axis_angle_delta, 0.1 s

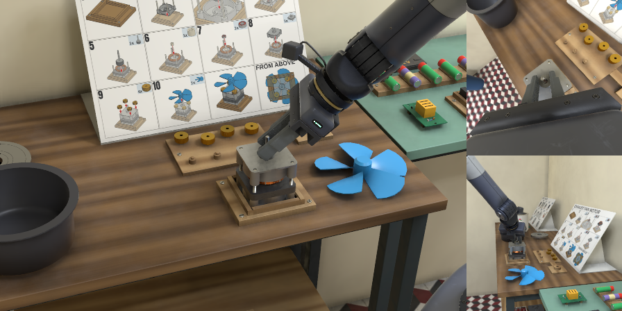R 502 -49 103, 56 37 -74, 56 -83 1, 23. Base. Camera -61 797 772, 49 -66 -56, -80 -60 1

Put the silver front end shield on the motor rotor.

position: 0.0 0.0 -0.5; gripper: 0.0
